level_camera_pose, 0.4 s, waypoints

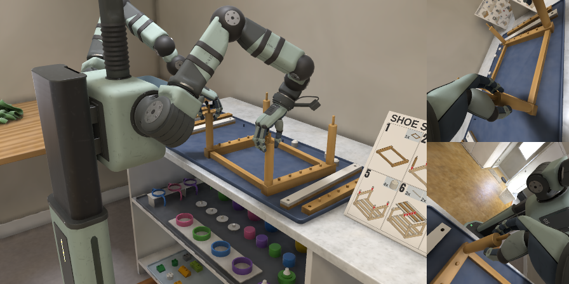R 147 477 1135, 0 100 -1, -88 -1 -48, 30, tips 13 18 104, 20 61 106, 5 61 105, -8 34 55. L -26 478 1405, 0 100 1, -100 0 -4, 29, tips 13 -19 104, 20 -60 106, 6 -60 105, -8 -34 55. Base. Camera 634, -1 38 93, 100 2 0
R537619534500600499412499452030t500500500i500500500m500500500r500500500 L494620601500600501400500496029t500500500i500500500m500500500r500500500 B500500500

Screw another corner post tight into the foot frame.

R537619533500600499412500453029t499501500i500498500m500499500 L493620602500600500400500496018t500495500i500505500m500504500r500500499 B500501500
